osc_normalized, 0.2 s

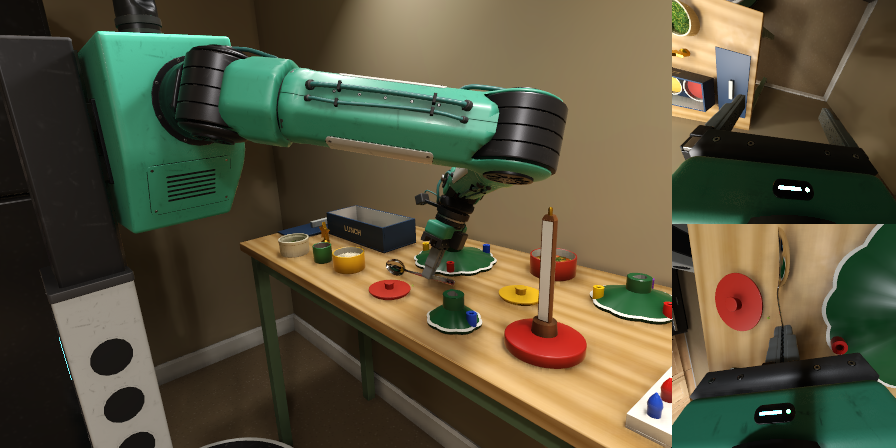R 490 -274 27, -30 24 -92, 95 19 -26, 2. L 499 498 329, 0 0 -100, 0 100 0, 110. Base. Camera -183 -828 393, 59 77 -27, 78 -63 -9

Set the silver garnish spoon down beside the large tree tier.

[0.001, 0.004, -0.052, -0.008, -0.006, 0.000, 1.00, 0.000, 0.000, 0.000, 0.000, 0.000, 0.000, -1.00, 0.000, 0.000, 0.000]
